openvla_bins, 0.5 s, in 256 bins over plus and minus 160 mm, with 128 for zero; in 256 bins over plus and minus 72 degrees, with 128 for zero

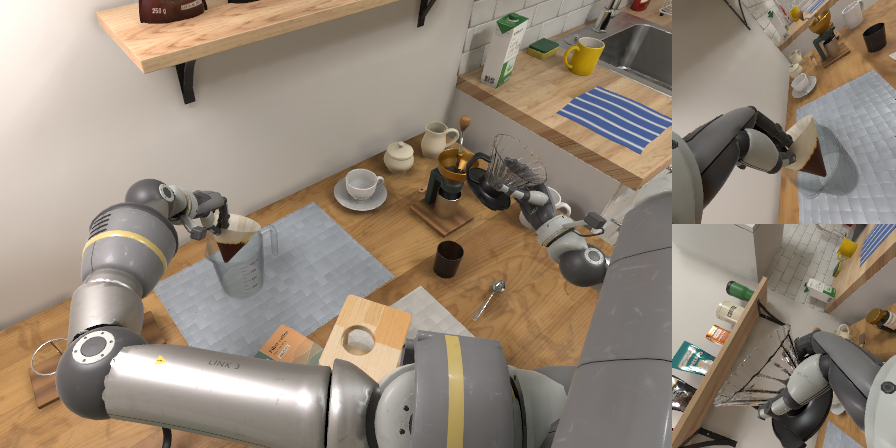R 308 -90 834, -85 -53 0, 37 -60 71, 65, tips 12 -3 105, 17 78 106, 3 71 106, -10 71 102, -23 77 90. L -231 8 915, 4 61 79, -48 71 -52, 0, tips 12 -32 104, 20 -43 105, 6 -42 105, -9 -36 47, -18 -35 43. Camera 894, 2 -69 -72

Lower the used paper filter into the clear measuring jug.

128 128 128 128 128 128 158 128 128 128 128 128 128 128 128 128 128 128 128 128 128 128 127 154 152 123 126 130 0 128 128 128 128 128 128 128 128 128 128 128 128 128 128 128
